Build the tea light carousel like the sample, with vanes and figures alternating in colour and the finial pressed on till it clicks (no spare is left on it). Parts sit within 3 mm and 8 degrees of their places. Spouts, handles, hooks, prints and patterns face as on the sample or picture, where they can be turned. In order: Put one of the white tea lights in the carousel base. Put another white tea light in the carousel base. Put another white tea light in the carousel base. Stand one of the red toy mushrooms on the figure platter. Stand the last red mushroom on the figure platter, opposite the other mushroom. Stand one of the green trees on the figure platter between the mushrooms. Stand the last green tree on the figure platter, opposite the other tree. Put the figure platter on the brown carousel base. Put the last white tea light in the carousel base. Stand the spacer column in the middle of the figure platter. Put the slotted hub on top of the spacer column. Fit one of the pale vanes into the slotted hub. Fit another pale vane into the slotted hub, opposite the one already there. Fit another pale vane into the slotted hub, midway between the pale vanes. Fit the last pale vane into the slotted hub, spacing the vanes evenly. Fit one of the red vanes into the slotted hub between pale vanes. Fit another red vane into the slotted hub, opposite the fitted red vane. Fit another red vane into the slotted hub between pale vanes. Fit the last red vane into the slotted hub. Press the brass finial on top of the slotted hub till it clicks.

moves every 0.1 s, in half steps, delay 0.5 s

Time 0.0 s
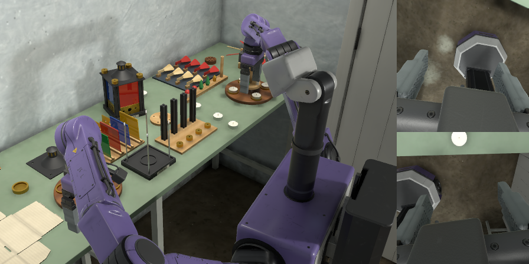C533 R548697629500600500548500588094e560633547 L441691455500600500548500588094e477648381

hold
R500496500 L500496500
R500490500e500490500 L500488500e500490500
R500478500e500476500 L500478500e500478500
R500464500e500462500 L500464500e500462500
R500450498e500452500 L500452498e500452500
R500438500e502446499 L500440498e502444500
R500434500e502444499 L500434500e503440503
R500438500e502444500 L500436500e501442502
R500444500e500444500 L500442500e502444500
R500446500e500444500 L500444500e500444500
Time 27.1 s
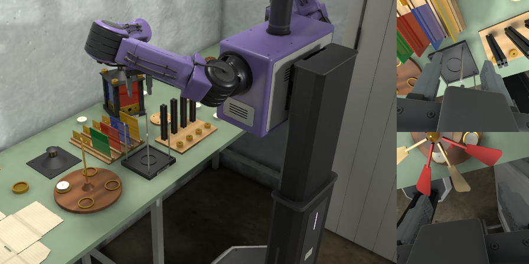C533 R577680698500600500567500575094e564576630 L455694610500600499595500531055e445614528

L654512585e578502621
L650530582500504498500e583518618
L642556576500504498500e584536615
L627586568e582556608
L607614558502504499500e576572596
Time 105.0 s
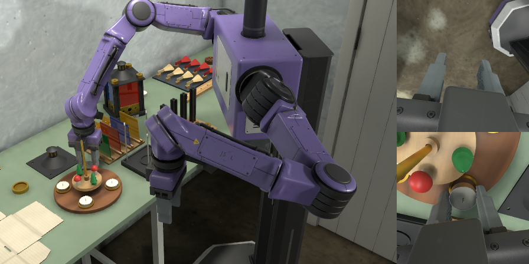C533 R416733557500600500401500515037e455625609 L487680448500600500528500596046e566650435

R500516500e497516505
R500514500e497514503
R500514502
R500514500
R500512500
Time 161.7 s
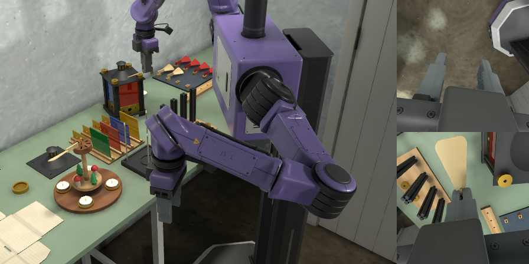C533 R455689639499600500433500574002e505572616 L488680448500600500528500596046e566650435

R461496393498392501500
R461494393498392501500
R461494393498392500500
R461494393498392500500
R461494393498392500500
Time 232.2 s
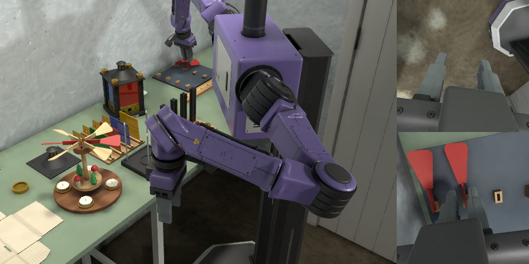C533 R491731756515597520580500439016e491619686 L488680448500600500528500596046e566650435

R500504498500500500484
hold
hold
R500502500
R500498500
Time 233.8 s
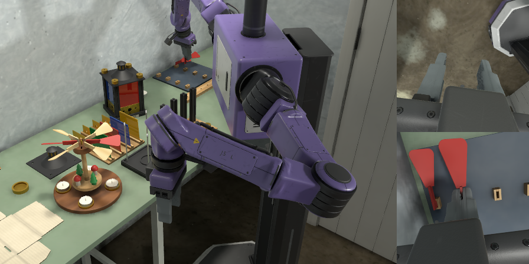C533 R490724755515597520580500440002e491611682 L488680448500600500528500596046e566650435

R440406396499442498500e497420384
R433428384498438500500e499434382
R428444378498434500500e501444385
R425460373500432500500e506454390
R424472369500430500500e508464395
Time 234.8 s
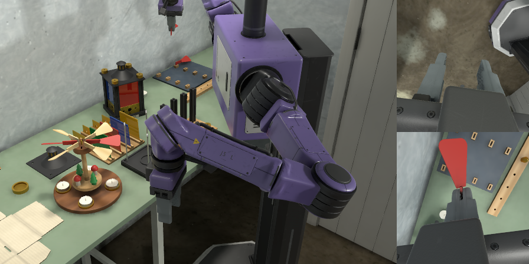C533 R471681720500597526600500500002e494577641 L488680448500600500528500596046e566650435

R431506360500428500500
R433506359500426500500
R435506359500426500500
R437506358498426500500
R440506355498426500500e525494482
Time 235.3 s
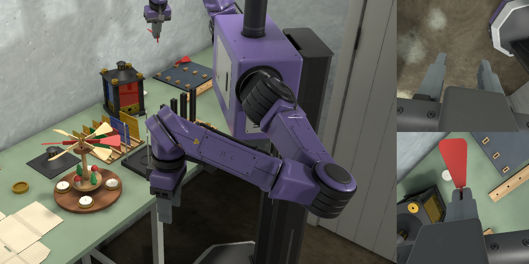C533 R458680696489597523590500543002e497573627 L488680448500600500528500596046e566650435

R443504353498428500500e515498473
R447504352498428501500e508502467
R452504351498426500500e504502470
R454506350498426501500e501502482
R456506348498426501500
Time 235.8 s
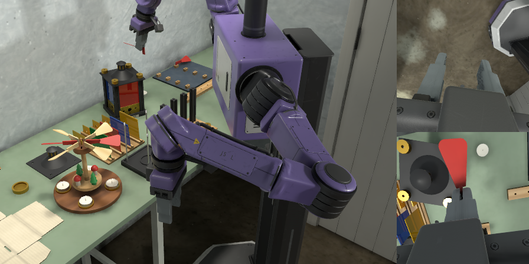C533 R445681668479597516558499581002e504571619 L488680448500600500528500596046e566650435

R458506349498426501500
R461506347498426500500
R463504346498428500500
R468504345498428500500
R470504344498428501500
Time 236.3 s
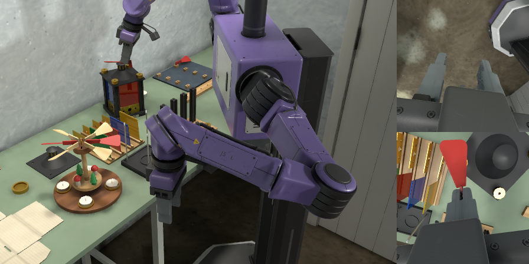C533 R435681636474597503507499600002e506571612 L488680447500600500528500596046e566650435

R474506345498428501500
R476504343498428501500
R480504344498426500500
R480504344498426500500
R480504344498428500500
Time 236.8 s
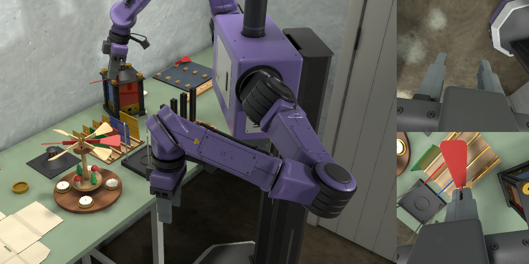C533 R428682606476597490459499591002e502573612 L488680448500600500528500596046e566650435

R480504344496428499500
R482504347496428499500
R481504349496428499500e438556459
R483506349498430501500e440566452
R484508353498432501500e441574448
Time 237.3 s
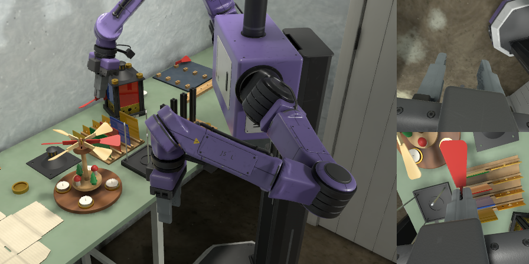C533 R424683578483597481423499563002e494576609 L488680448500600500528500596046e566650435

R487518373498442501500e438576461
R489526400498454500500e443574471
R491532438498470500500e456558485
R496534468e470540494
R499524489
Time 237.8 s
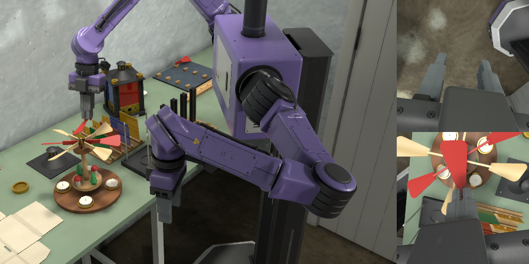C533 R421684548496597475402500519002e482586602 L488680448500600500528500596046e566650435

hold
hold
hold
hold
hold
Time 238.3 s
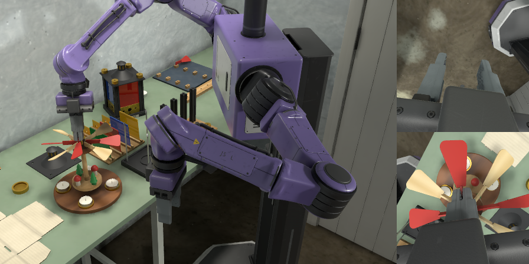C533 R419689529504597474401500488002e472600595 L487680447500600500528500596046e566650435

R500504500
R500508500498498500500
R501512502498496500500
R501514502498496500500
R501514502
R502514500500498500500
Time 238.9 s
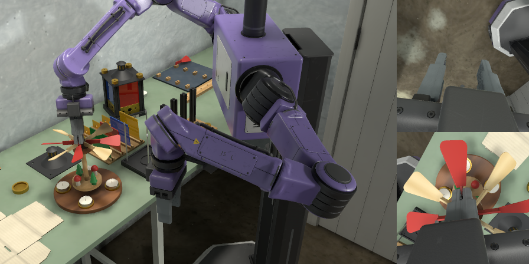C533 R419691529504596474401500488002e471601596 L488680448500600500528500596046e566650435

R500514500500498500500
R500516500
R500516502
R500516502500502500500
R500516502500504500500
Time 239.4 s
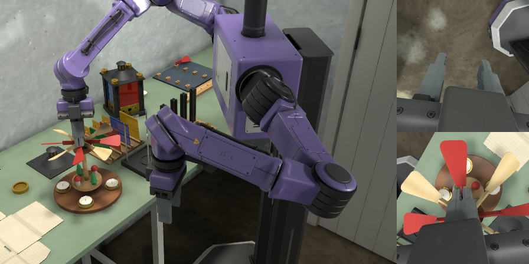C533 R419693529504596473401501486002e470602596 L488680448500600500528500596046e566650435

R498516500500506500500
R498518500
R498520500
R500520500
R500520500
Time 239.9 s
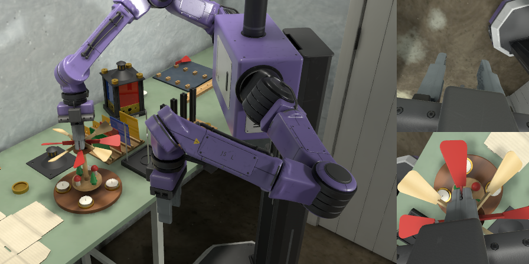C533 R419696529504596473401500485002e469603596 L488680448500600500528500596046e566650435

R500516500
R498500500
hold
hold
hold
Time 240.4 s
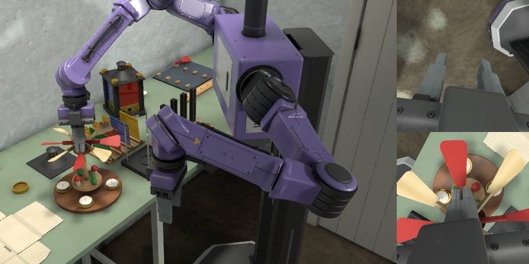C533 R419698529503596473401500488002e469604595 L488680448500600500528500596046e566650435

R500500500
hold
hold
R500496500
hold
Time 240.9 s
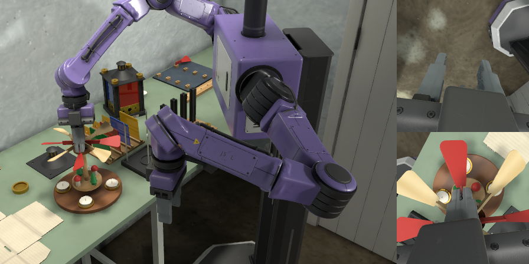C533 R419698529504596473401501488002e469604595 L488680448500600500528500596046e566650435

hold
R500496500500500500511
hold
hold
hold
R500494500
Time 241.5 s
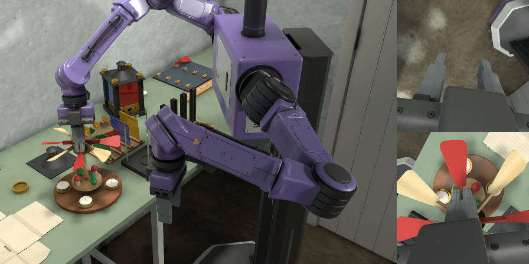C533 R419698529504596473401501488002e469604595 L488680448500600500528500596046e566650435

R502482500
R502466500
R503450505500502500500
R503444519500508500500
R509450546502522500500
R513466578502536499503
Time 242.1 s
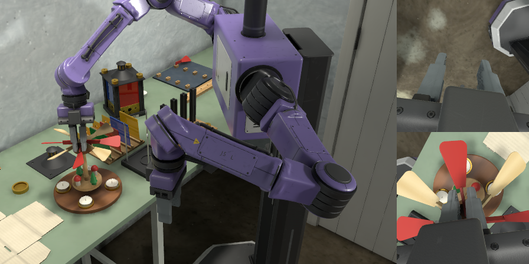C533 R419697529504596473401501488013e469604595 L488680448500600500528500596046e566650435

R522482609503552497500
R524494630503560497500
R527500643505566497500
R529504646505568497500
R531506646505570495500
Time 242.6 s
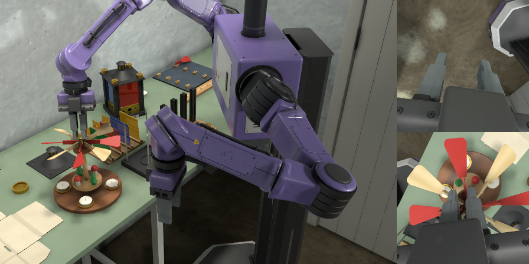C533 R420688533502596473400500494014e472598598 L487680447500600500528500596046e566650435

R530506648505570495500e558454529
R530506648503570495500e556462525
R530506650503568495500
R530506648503568495500
R532506649503568495500
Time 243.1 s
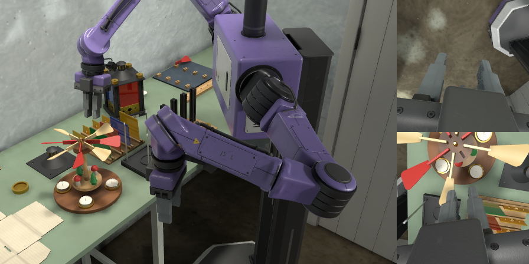C533 R424687559492597476407502536016e482583609 L488680448500600500528500596046e566650435

R532506647503570495500
R534506647501570494500
R534506647501570494500
R536506648501570494500
R536506648501570494500
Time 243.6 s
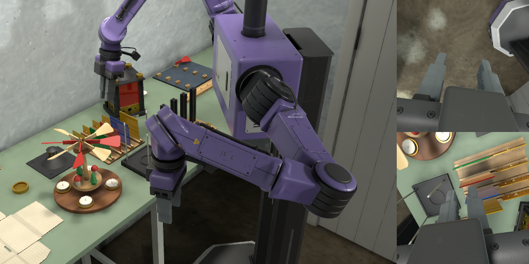C533 R430688592485598484438503579016e495574616 L488680448500600500528500596046e566650435

R539508646501570494500
R541506647500570494500e503500513
R543506647500570494500
R543506647500570494500
R543506645500570494500
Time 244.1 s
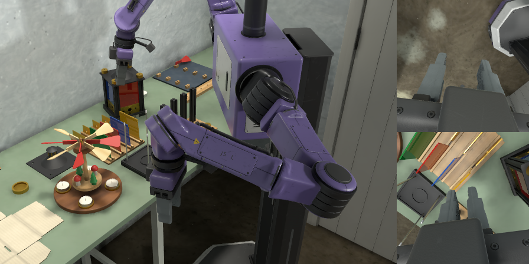C533 R437689622483598492483505598016e501572622 L488680448500600500528500596046e566650435

R545506646499570496500
R546504644499570496500
R549506645499568496500
R549504645499568496500
R551506645497570497500
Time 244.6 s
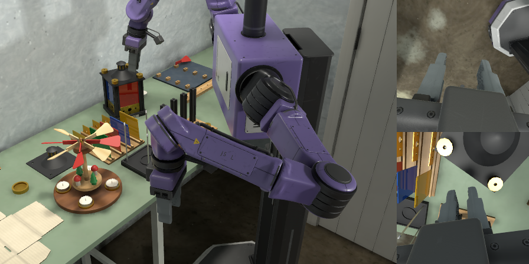C533 R444690648485599498527506596016e501572625 L488680448500600500528500596046e566650435

R551504645497570497500
R554504644497570497500
R554504644499570498500
R556504643499570498500
R557504641498570500500
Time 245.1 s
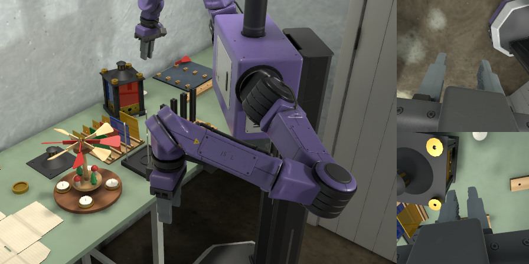C533 R453691677488599502569507572016e497574634 L488680448500600500528500596046e566650435

R557504641498568500500
R557504641498568501500
R557506641496568501500
R557506641498570501500
R557506641498570501500
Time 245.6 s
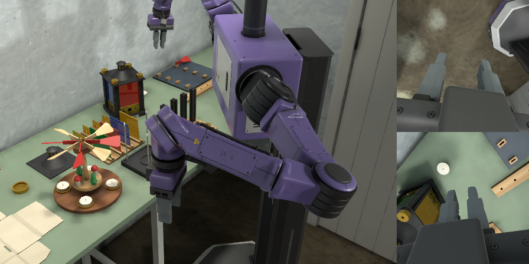C533 R463693705491600504595508530016e493579646 L488680448500600500528500596046e566650435

R555508640498568501500
R554516636498566501500
R547532624500560502500
R534556600500548502500
R517586570501532502500
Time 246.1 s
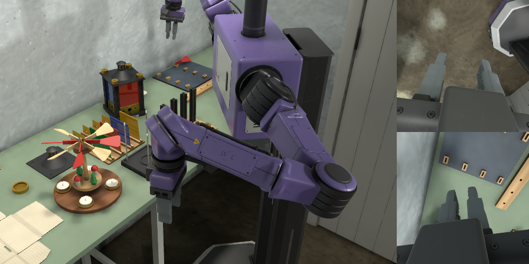C533 R474694733492600504598509482016e490589663 L488680448500600500528500596046e566650435

R502616542
R492634523502508500500
R489638512
R490620508
R492590506
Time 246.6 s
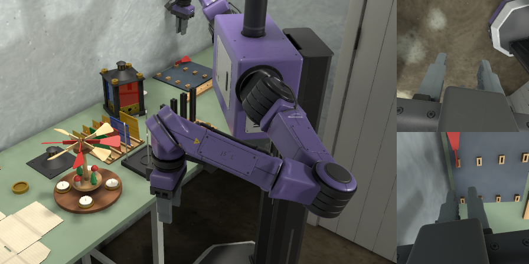C533 R483700758493600505582509443016e493605680 L488680448500600500528500596046e566650435

R495556505
R498528501
hold
hold
hold
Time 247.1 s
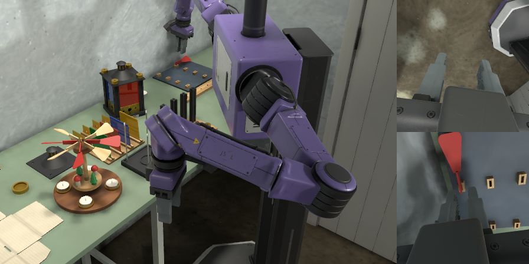C533 R481726762493600505579508439016e495624689 L487680448500600500528500596046e566650435

hold
R495508505500498500500
R492518508500496500500
R492532508
R494540507
R497536503
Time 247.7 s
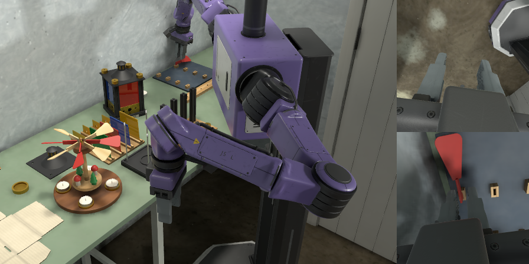C533 R481731763493600506579509439016e496629691 L488680448500600500528500596046e566650435

R500526502
hold
R500504500501500502484
hold
R502500500500500500500
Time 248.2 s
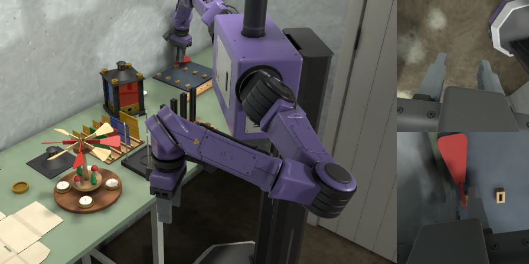C533 R480737764493600506580509440016e498635693 L488680448500600500528500596046e566650435

hold
R502498500
R500490498
R500476498
R500456498
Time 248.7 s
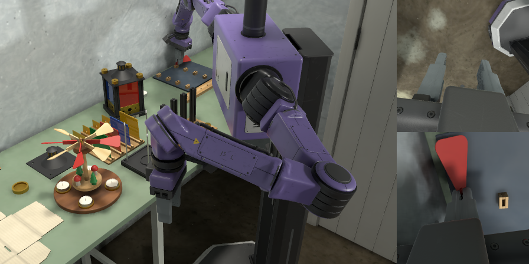C533 R480738764492600506580510440003e499636693 L487680448500600500528500596046e566650435

R499432496
R496404483500498500500
R494380467500496500500
R489366439500494500500
R483368413499492498500
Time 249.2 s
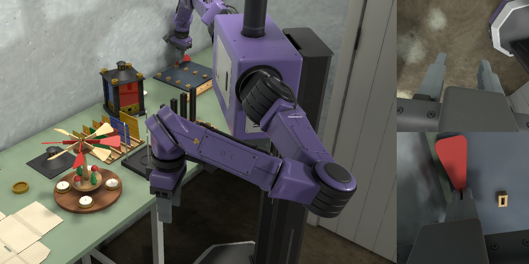C533 R480737764493600506580509440002e498635693 L488680448500600500528500596046e566650435

R476384384499490498500e459368403
R473404365497486497500e462380391
R469426349497486497500
R466444343497484497500
R464460336497484497500
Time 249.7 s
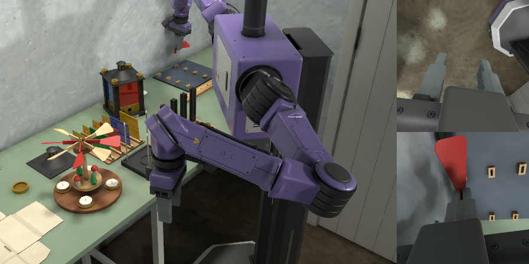C533 R478716758492599506581510442002e493618686 L488680448500600500528500596046e566650435

R463472331497482497500
R463480329497482497500
R463486329497482497500
R461490331497482497500
R461492331499482498500
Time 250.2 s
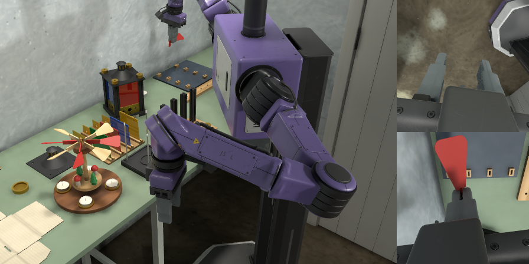C533 R473698730493600506586509450002e486593664 L487680448500600500528500596046e566650435

R458492332499482498500
R457492332499482498500
R455492331497482497500e523492372
R452492333497482495500e529500373
R452492333497482495500e535506381
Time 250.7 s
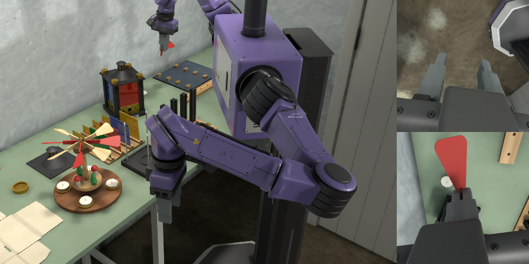C533 R466694696494600504591507460002e486580640 L488680448500600500528500596046e566650435

R450494332497482497500e548498409
R450494334497482497500e555490446
R447494336497482497500e553484479
R445492337499482498500e543484501
R441490336499482498500e526486513
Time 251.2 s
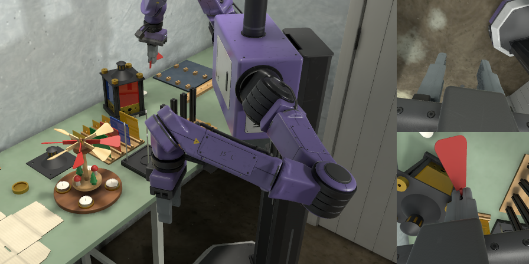C533 R457692660495600503596506472002e493577609 L488680448500600500528500596046e566650435

R439490336499482498500e505490520
R438490333497482497500e486496523
R437490335496482499500e469504523
R435490335498482500500e454512519
R435490337498482500500e444522510
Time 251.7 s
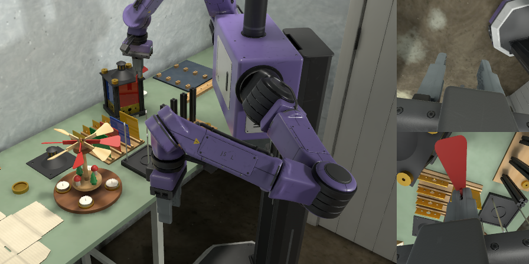C533 R448690630497600503598504483002e501576602 L488680448500600500528500596046e566650435

R433488336498482500500e434532500
R433490336499482498500e428542490
R433490336499482498500e424552481
R434492339498482500500e426562468
R437496345498484500500e429570463
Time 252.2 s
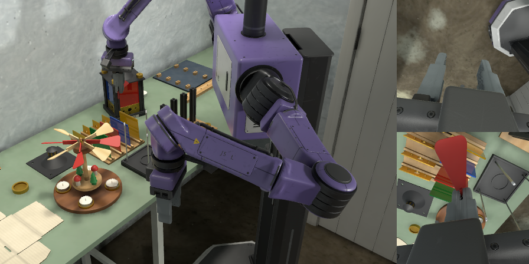C533 R436688598498600503600502495002e499576604 L488680448500600500528500596046e566650435

R448506367498486500500e438572459
R459516393498490500500e444568467
R474526431e459552481
R487530464e470536494
R495524486498498501500
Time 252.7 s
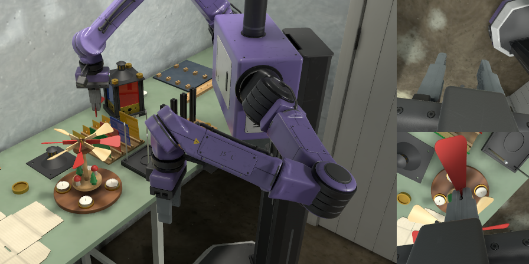C533 R422686563499600503600501508002e483587599 L488680448500600500528500596046e566650435

R499514496
hold
hold
hold
hold
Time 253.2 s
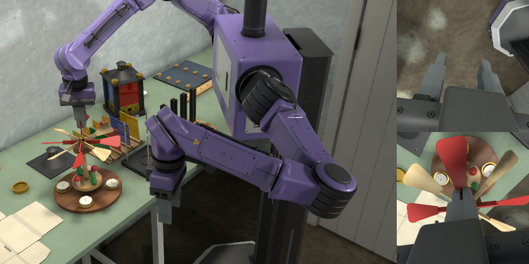C533 R417691549499600503599500513002e474597595 L487680448500600500528500596046e566650435

R500502502
R500506502502502499500
R502508500504502499500
R502510500506504500500
R500512498
R500514500504504501500
